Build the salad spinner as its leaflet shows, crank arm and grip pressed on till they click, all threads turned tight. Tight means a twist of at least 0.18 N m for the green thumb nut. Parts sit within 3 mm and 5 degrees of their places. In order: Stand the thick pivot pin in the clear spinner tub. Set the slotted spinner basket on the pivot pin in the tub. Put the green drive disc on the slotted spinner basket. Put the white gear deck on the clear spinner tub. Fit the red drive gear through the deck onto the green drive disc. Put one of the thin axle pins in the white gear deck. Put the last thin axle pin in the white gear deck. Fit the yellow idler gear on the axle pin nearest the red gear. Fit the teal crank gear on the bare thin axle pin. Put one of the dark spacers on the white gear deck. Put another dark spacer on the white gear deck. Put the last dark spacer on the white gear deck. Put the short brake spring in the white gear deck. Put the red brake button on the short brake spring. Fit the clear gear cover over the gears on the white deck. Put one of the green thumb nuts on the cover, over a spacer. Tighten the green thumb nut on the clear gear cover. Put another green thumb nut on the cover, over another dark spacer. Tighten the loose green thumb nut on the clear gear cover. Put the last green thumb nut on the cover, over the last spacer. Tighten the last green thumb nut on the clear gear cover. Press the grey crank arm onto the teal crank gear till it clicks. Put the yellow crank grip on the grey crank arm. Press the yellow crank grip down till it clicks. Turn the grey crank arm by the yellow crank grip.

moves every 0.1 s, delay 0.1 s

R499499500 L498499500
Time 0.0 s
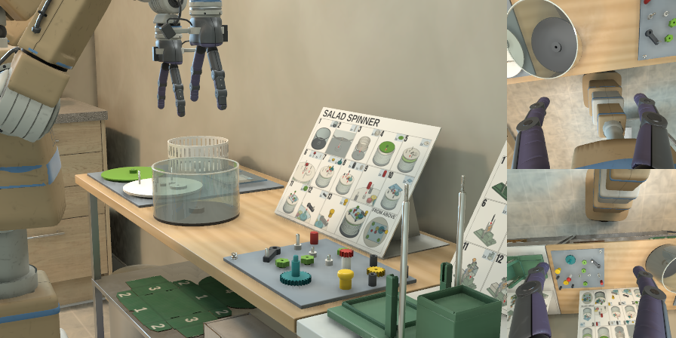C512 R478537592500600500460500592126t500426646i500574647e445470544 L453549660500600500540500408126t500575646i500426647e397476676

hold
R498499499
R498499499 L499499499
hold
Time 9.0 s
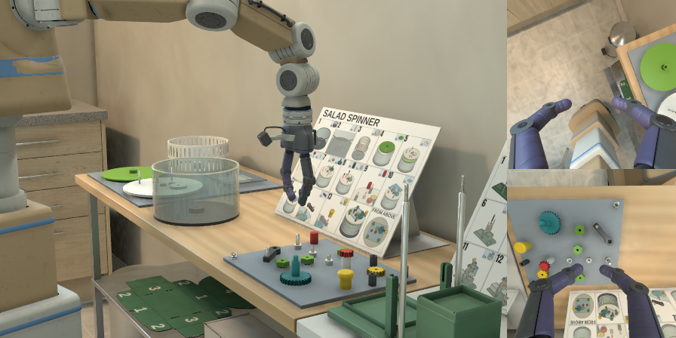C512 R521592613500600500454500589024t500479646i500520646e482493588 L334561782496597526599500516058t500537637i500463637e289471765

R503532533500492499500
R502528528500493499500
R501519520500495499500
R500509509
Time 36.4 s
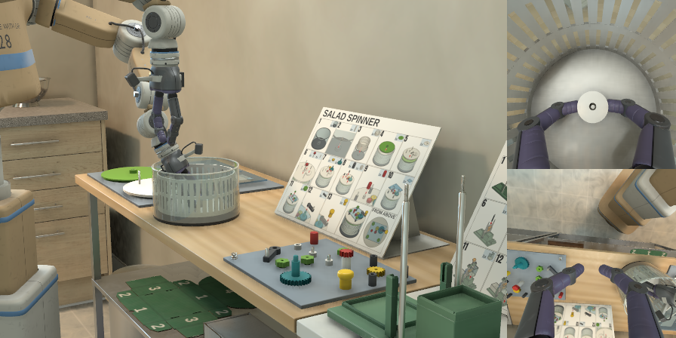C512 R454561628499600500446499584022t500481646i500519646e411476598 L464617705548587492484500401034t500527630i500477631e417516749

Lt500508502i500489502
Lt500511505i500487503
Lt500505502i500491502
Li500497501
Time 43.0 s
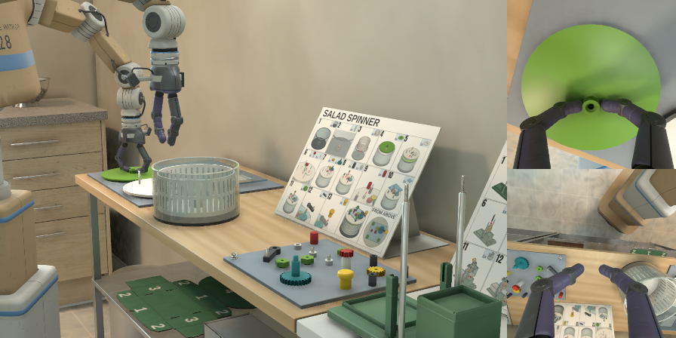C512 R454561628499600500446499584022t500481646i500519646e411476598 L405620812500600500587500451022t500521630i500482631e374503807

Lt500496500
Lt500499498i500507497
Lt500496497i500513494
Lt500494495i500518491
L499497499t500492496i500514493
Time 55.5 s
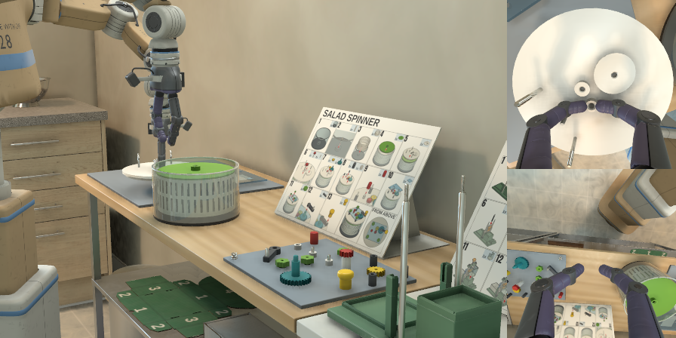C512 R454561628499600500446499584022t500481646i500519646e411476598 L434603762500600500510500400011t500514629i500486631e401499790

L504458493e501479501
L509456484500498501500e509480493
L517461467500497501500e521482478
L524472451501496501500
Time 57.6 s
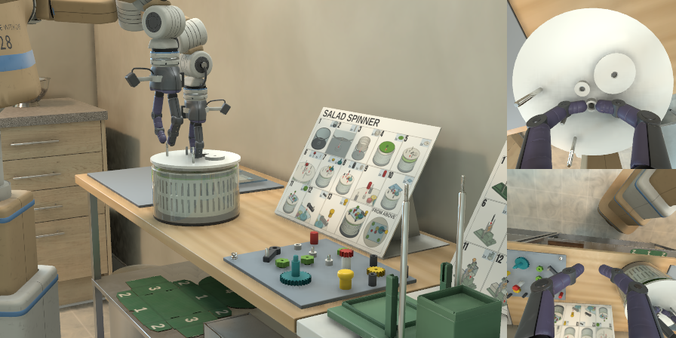C512 R454561628499600500446499584022t500481646i500519646e411476598 L463587705499600502524502403011t500514629i500486631e422495732

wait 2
L497498500
L497500500500499500500
L497505500
L497508500
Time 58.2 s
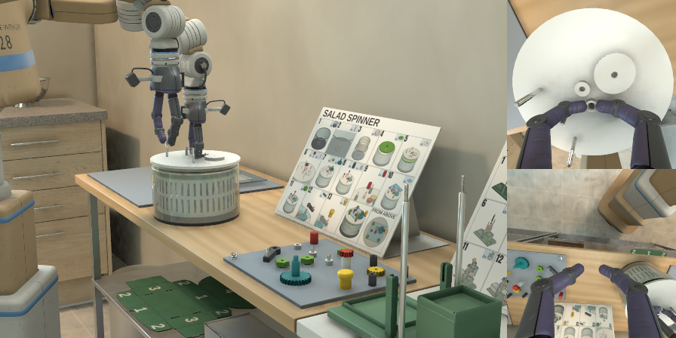C512 R454561628499600500446499584022t500481646i500519646e411476598 L463588705498600501525502403011t500514629i500486631e422496731

L498505500
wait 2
L497498501
Rt500493500i500507500 L497499501t500483488i500527479
Rt500490500i500510500 Lt500494497i500511495
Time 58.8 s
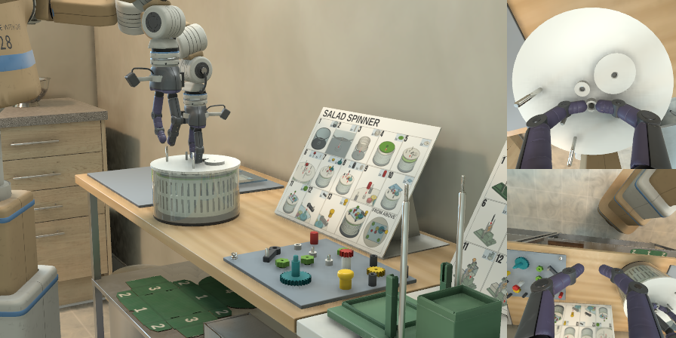C512 R454561628499600500446499584022t500480646i500519646e411476598 L463590704499600501525502403011t500514629i500486631e422497731

Lt500501500i500499500
Lt500503500i500497500
Lt500505500i500495500
Lt500508500i500492500
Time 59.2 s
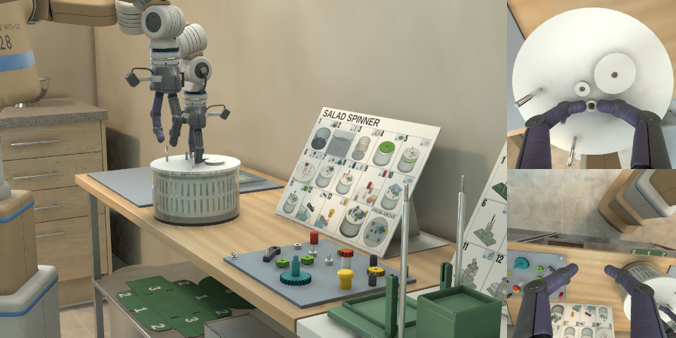C512 R454561628499600500446499584041t500471646i500528647e411476598 L463590705499600501525502403015t500516630i500485631e422497731

Lt500508500i500492500
Lt500507501i500493500
Li500495500
hold
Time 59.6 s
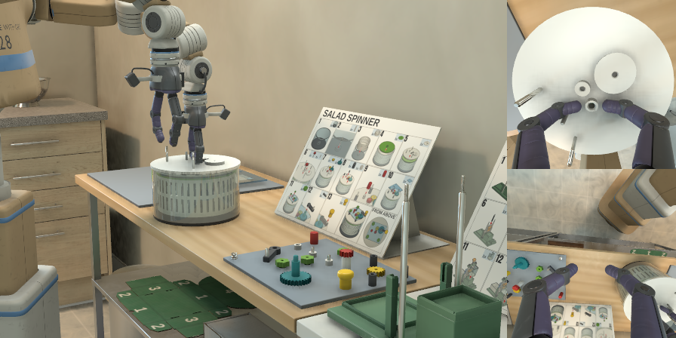C512 R454561628499600500446499584041t500471646i500529647e411476598 L463590705499600501525502403031t500524629i500477630e422497731

L498496500i500501500
L498485500t500496499i500504498
L497471500t500489496i500513495
L497452500t500483493i500520490
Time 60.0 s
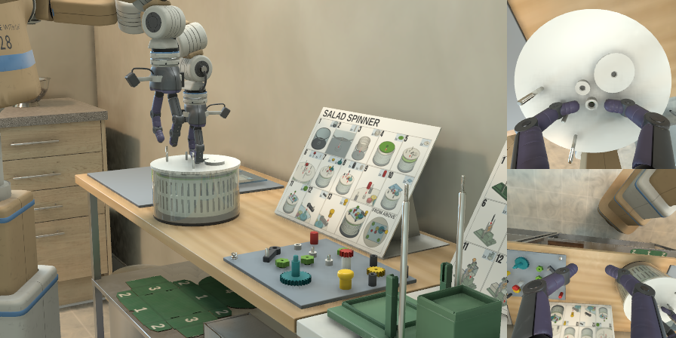C512 R454561628499600500446499584041t500471646i500529647e411476598 L463587705499600501525502403029t500523630i500478630e422493732

L497438501t500499500i500504500e498457503
L497442501t500507503i500493504e495455499
L497457501
L498476500
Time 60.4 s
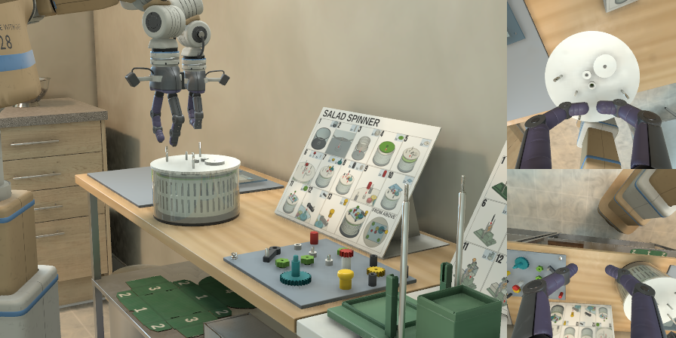C512 R454561628499600500446499584041t500471646i500529647e411476598 L462565705499600501525501403019t500520629i500484628e421476735

L498491500t500501501
hold
hold
hold
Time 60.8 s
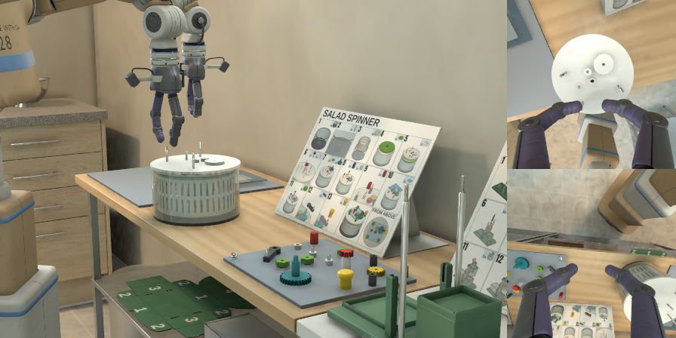C512 R454561628499600500446499584041t500471646i500529647e411476598 L463561705499600501525502403026t500522630i500479630e421475734

hold
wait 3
R497498500 B500499501
B500498506
B499496513
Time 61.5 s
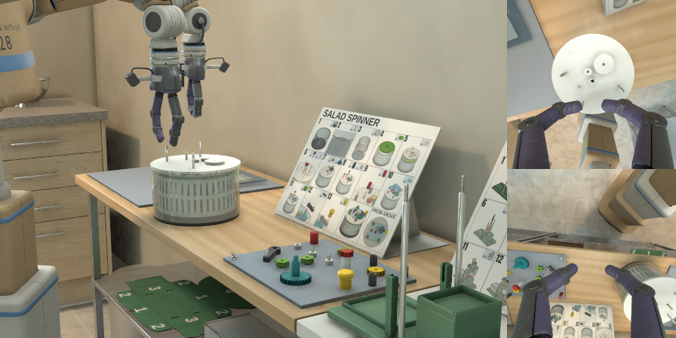C512 R454561629499600500445499584041t500471646i500529647e411476598 L462561705499600501526502403026t500522630i500479630e420475735

R498499499 B499493521
B499490529
B499488536
B498486542
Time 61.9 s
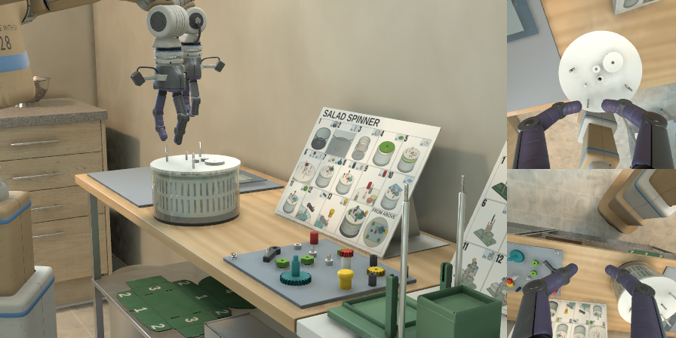C512 R456561634499600500439499579041t500471646i500529647e416476600 L458561711498600501533502406026t500522630i500479630e414475737

B498483549
B499481555
B499480560
B498478566
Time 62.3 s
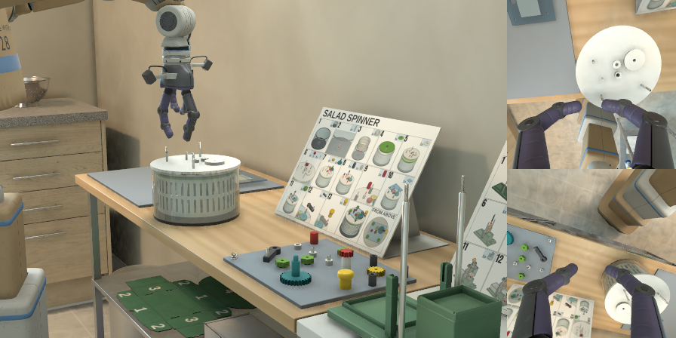C512 R459561645499600500427499569041t500471646i500529647e425476606 L449561721498600501547502412026t500522630i500479630e402475740

B498476571
B498474575
B498473578
B498473581
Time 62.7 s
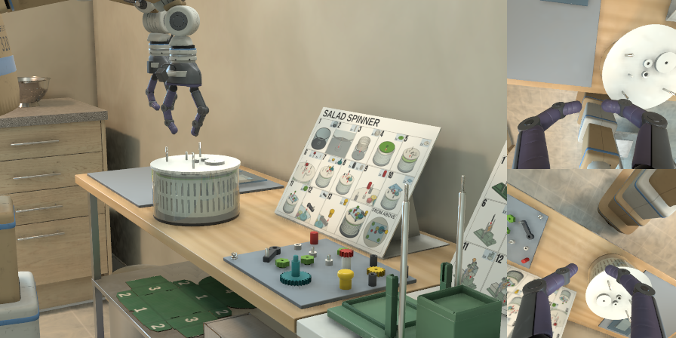C512 R460561661499600500414499551041t500471646i500529647e435476615 L434561733498600501565502424026t500522630i500479630e384475741

B498472584
B498471587
B498470588
B499470588
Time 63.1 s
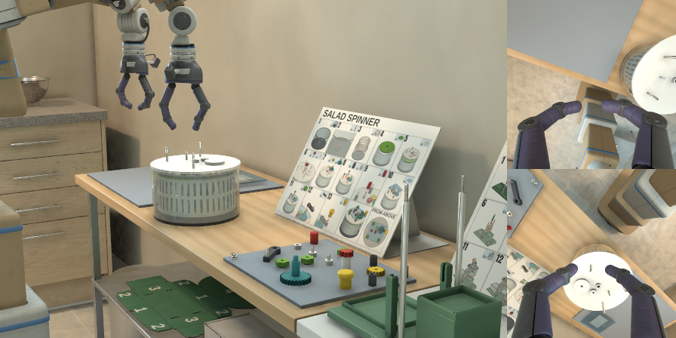C512 R458561679499600500404499528041t500471646i500529647e444476628 L414561743498600500582502443026t500522630i500479630e363475738

B498470586
B498470587
B498471584
B499472582
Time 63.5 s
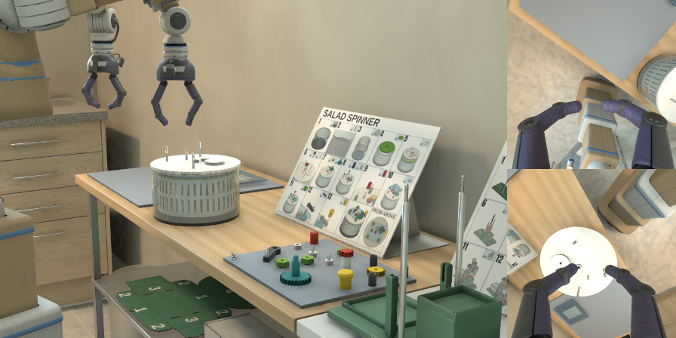C512 R452561694499600499400499507041t500471646i500529647e449476640 L395561747498600500593502462026t500522630i500479630e349475732

B498473580
B498474577
B498476571
B499477568
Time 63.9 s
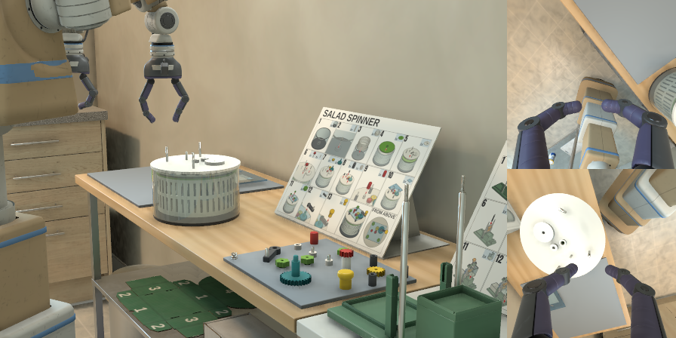C512 R441561709499600499402499481041t500471646i500529647e452476658 L373561746498600499599502487026t500522630i500479630e330475718

B499479563
B498481558
B498482552
B498484545
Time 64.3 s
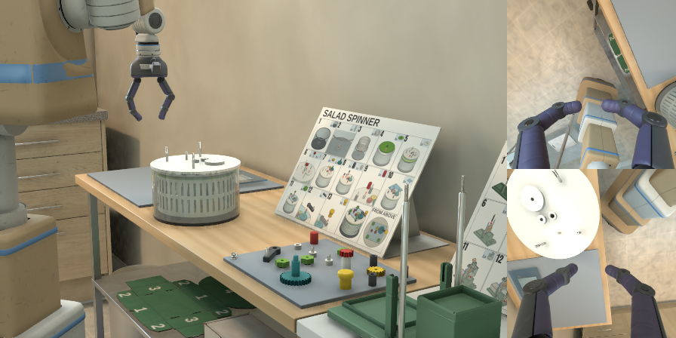C512 R431561718500600499407499465041t500471646i500529647e451476669 L358561742498600499600502504026t500522630i500479630e320475707

B499487538
B499490532
B499492525
B499494517
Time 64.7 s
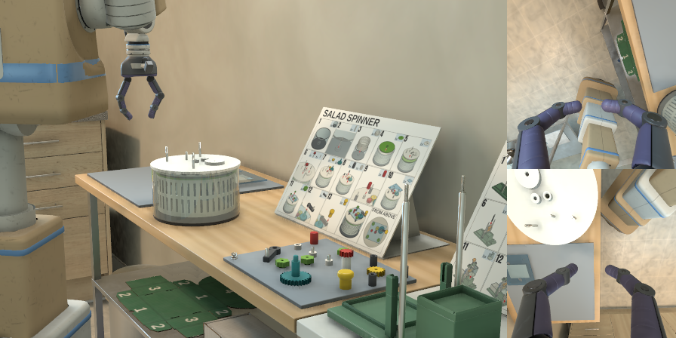C512 R425561722500600499410499456041t500471646i500529647e450476676 L350561739498600499599502514026t500522630i500479630e316475701

B500496509
hold
hold
hold
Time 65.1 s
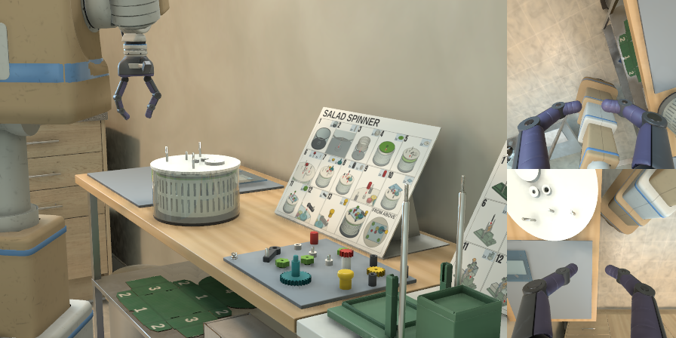C512 R424561722500600499411499454041t500471646i500529647e450476677 L349561739498600499599502516026t500522630i500479630e315475700

hold
hold
hold
R514502490500505500500e516498497
R530506481500510500500e536497493
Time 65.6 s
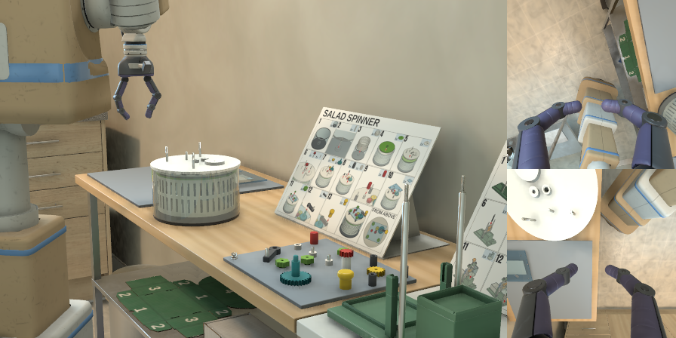C512 R425561722500600499411499455042t500471646i500529647e450476677 L349561738498600499599502515026t500522630i500479630e315475700

R546510471500515500500e554501487
R555513466500518500500e558506482
R559514463500520500500
R557513463500520500500
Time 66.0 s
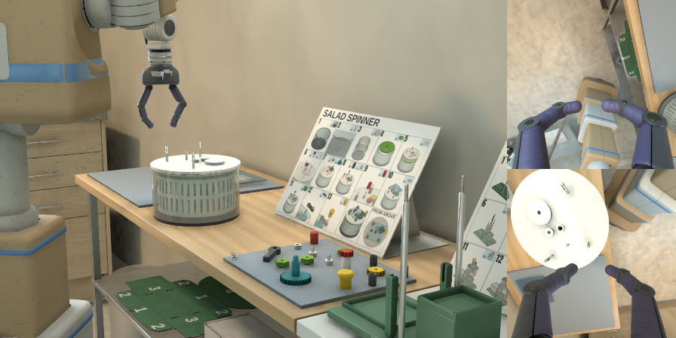C512 R448567709499600500402500480042t500471646i500529647e478477668 L349561738498600499599502515026t500522630i500479630e315475700

R554513462499520500500
R553513461499520499500
R552513458499520499500
R551513455500520500500
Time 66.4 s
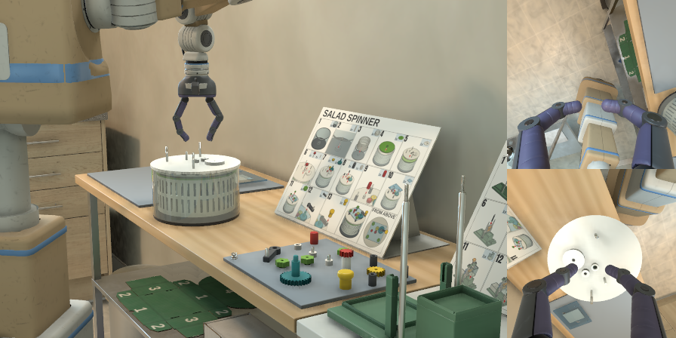C512 R470573693500600500400500509042t500471646i500529647e498482652 L349561738498600499599502515026t500522630i500479630e315475700

R550513454500520500500e534509452
R548513454500520499500
R546512453500520499500
R545513451499520500500
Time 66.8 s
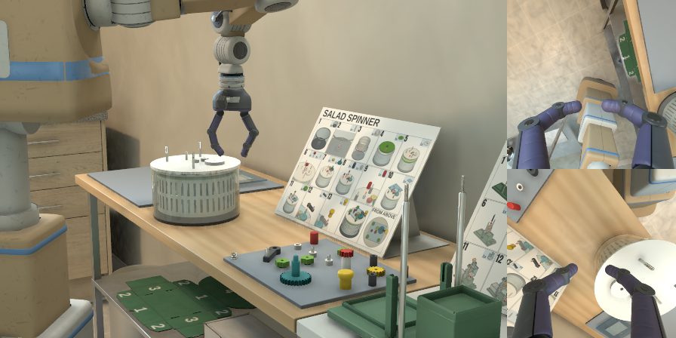C512 R491580673499600500407499538042t500471646i500529647e511486629 L349561738498600499599502515026t500522630i500479630e315475700

R543512450499519500500
R541513448500519499500
R539513446500520499500
R539513444500520499500
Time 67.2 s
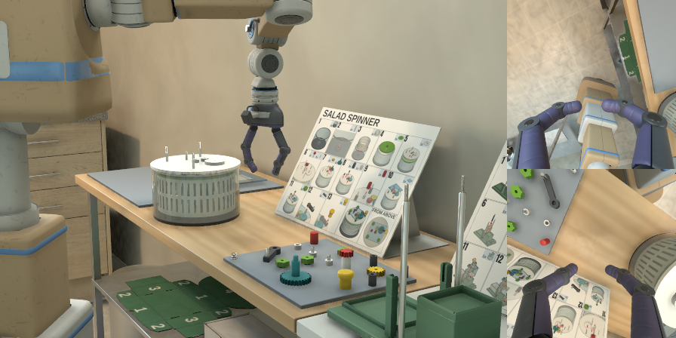C512 R509586652499600500422499563042t500471646i500529647e515492604 L349561738498600499599502515026t500522630i500479630e315475700

R537512444500520499500
R535513444499520499500e490512453
R534513442499520499500
R532513441500520500500
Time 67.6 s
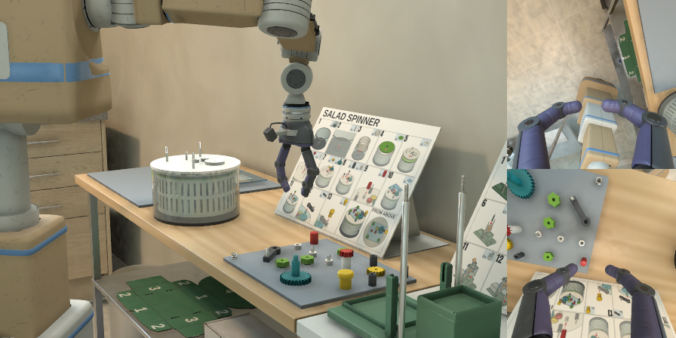C512 R525592628499600500443500582042t500471646i500529647e511498582 L349561738498600499599502516026t500522630i500479630e315476700

R530513440500520499500
R527514439500520499500e488505474
R526514438500520499500e487506477
R524513442500519499500e492504486
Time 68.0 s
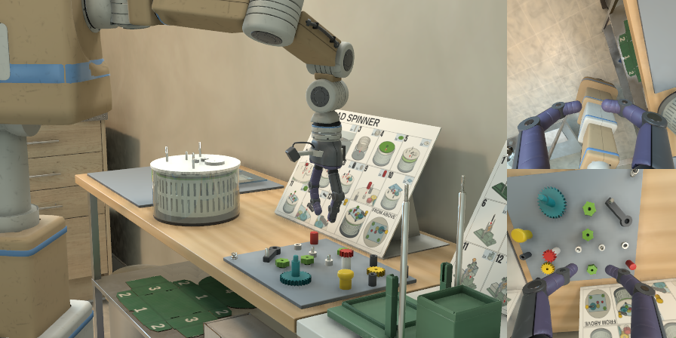C512 R537598603499600501469499595042t500471646i500529647e505499570 L349561738498600499599502515026t500522630i500479630e316475700

R519510452499515499500e497504494
R513506466499510499500
R506502483500506499500
R501500494
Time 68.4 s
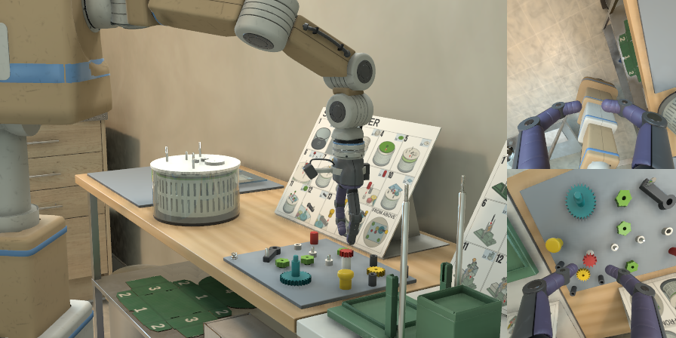C512 R544602588500600500486500599042t500471646i500529647e504500567 L349561738498600499599502515026t500522630i500479630e316475700

hold
R499498500
R499500500
R498509501
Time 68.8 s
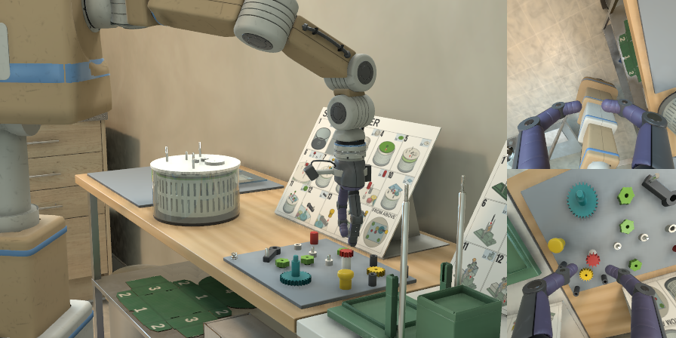C512 R544602588500600500486500599042t500471646i500529647e504501567 L349561738498600499599502515026t500522630i500479630e316475700

R497517502
R498518501
R499513500
R499506500
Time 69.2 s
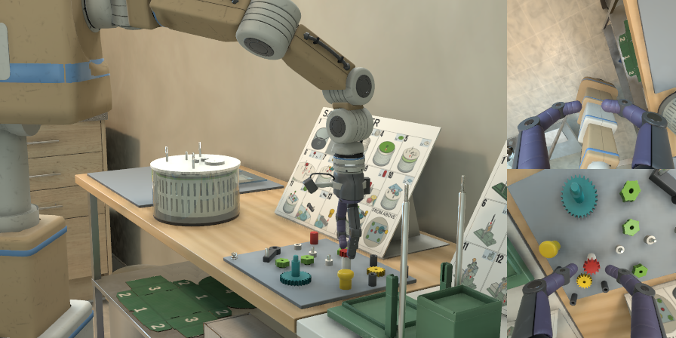C512 R544610588500600500486500599042t500471646i500529647e505504570 L349561738498600499599502515026t500522630i500479630e316475700

hold
hold
Rt500504500i500495500
hold
Ri500495500
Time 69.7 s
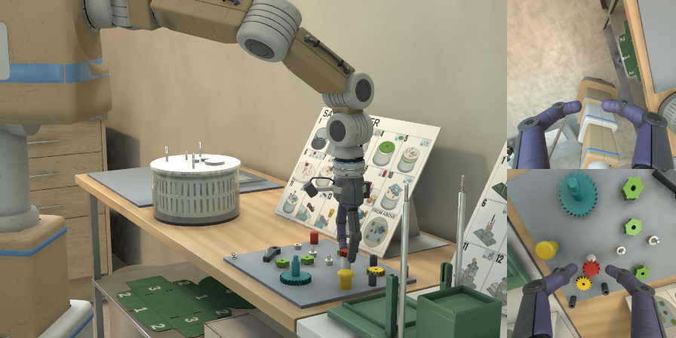C512 R544610589500600500486500599040t500471646i500528647e505504571 L349561738498600499599502515026t500522630i500479630e316475700

Rt500504500i500495500
Ri500495500
Rt500504500i500495500
Rt500504500i500495500
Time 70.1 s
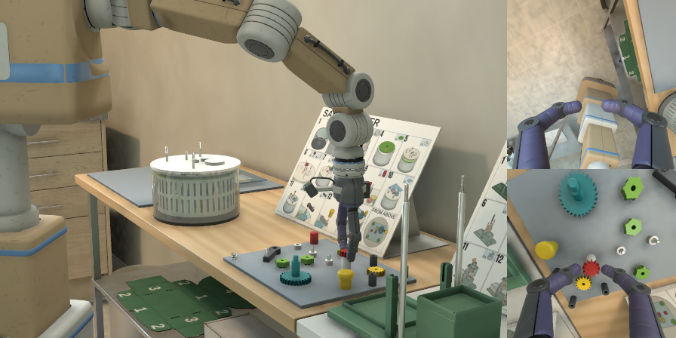C512 R544610589500600500486500599028t500477645i500521646e505504571 L349561738498600499599502515026t500522630i500479630e316475700

Ri500495500
Rt500504501i500495500
Rt500504501i500495500
Rt500501500i500496499
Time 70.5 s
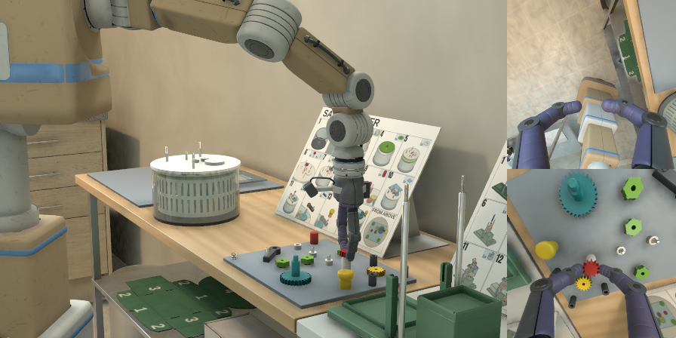C512 R544610589500600500486500599020t500480646i500517647e505504571 L349561738498600499599502515026t500522630i500479630e316475700

Rt500506497i500489495
Rt500511495i500482492
Rt500512495i500482492
R498496499t500513495i500482493
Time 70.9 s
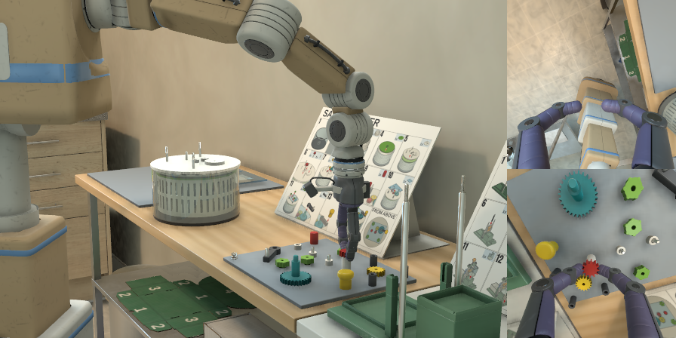C512 R544610589500600500486500599017t500481646i500515646e505504571 L349561738498600499599502515026t500522630i500479630e316475700

R498487499
R498476499
R499471499
R499473499
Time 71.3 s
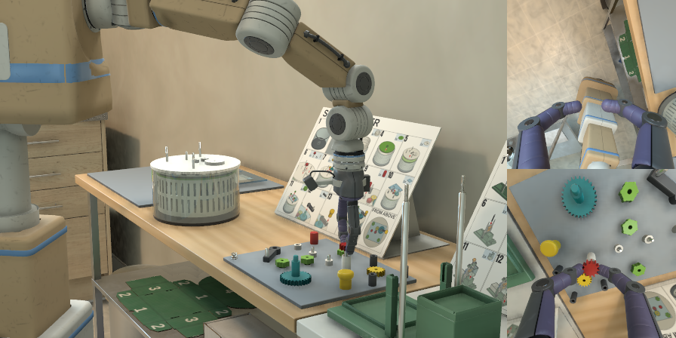C512 R544604589500600500486500599017t500482646i500515646e504500567 L349561738498600499599502515026t500522630i500479630e316475700

R499483499
R499493499
hold
hold
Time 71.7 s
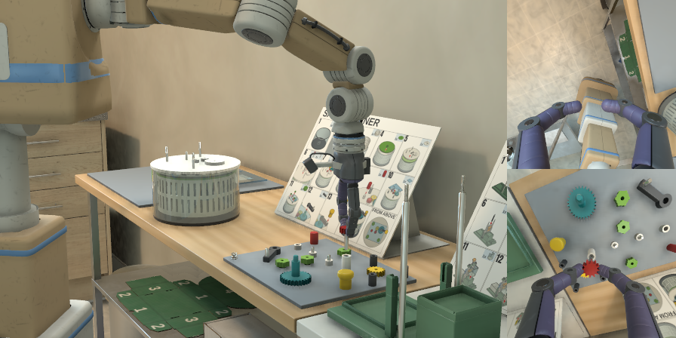C512 R544599588500600500486500599017t500482646i500515646e504498566 L349561738498600499599502515026t500522630i500479630e316475700

hold
hold
R498498500
R497498501
R497498501
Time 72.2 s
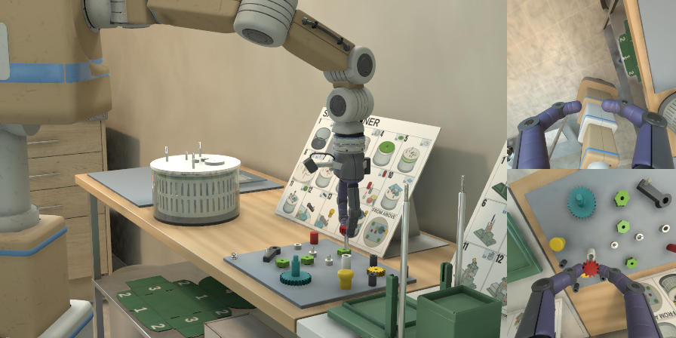C512 R543599589500600500486500599017t500482646i500515646e504498566 L349561738498600499599502515026t500522630i500479630e316475700

hold
hold
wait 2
R497495502500498500500
R493485515500490500500
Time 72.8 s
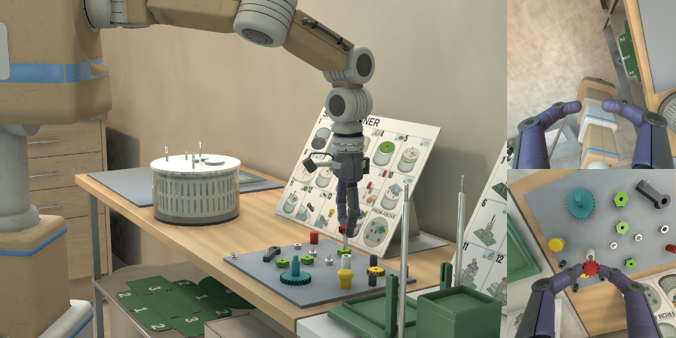C512 R543598589500600500485500599017t500482646i500515646e504498566 L349561738498600499599502515026t500522630i500479630e316475700

R487477530500480500500e503493504
R480478547499469500500e508495513
R475483559500461500500
R471485565500457500500
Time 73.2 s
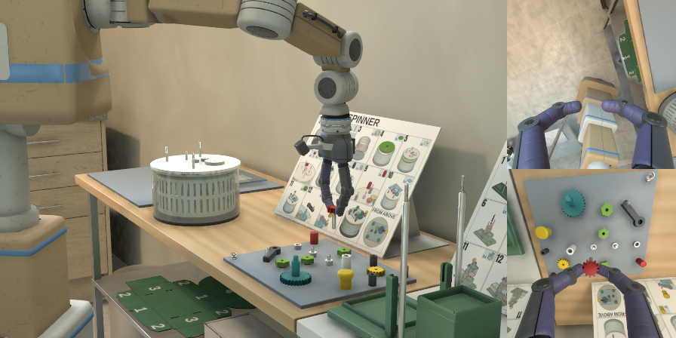C512 R536590607500600500447500585017t500482646i500515646e506495570 L349561738498600499599502515026t500522630i500479630e316476700

R469486564500456500500
R467486562500457500500
R465485561500457501500
R463485560500457501500
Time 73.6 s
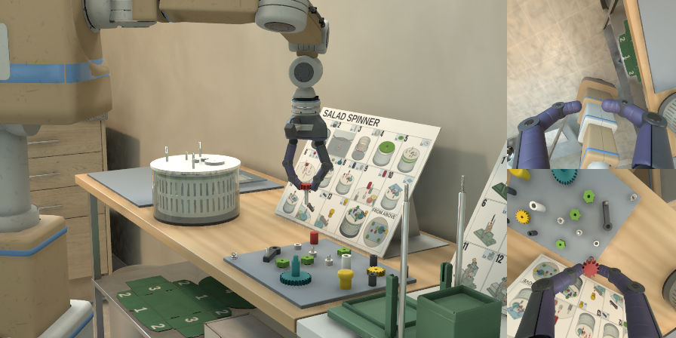C512 R523585634501600500407501537017t500482646i500515646e513494587 L349561738498600499599502515026t500522630i500479630e316475700

R461486560500457501500
R460486558500457500500
R457485557500456500500
R455485555500457500500e495491563
